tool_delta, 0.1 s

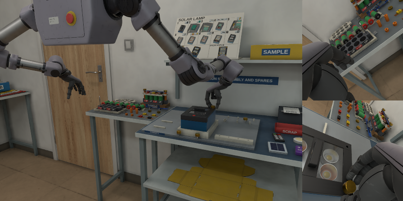R 325 323 1186, 1 100 0, -63 1 78, 28, tips 15 25 125, 22 68 125, 5 68 125, -11 40 66, -27 37 59. L -456 273 1331, 0 100 0, -48 0 -88, 96, tips 15 12 123, 26 -105 124, 5 -106 125, -16 -106 122, -40 -102 103. Base. Camera 451, -1 23 97, 100 3 0

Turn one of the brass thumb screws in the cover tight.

R499501498499500449492t500507500i499495500m500495500r500500500l500501500 L500500500t500500500 B500500500
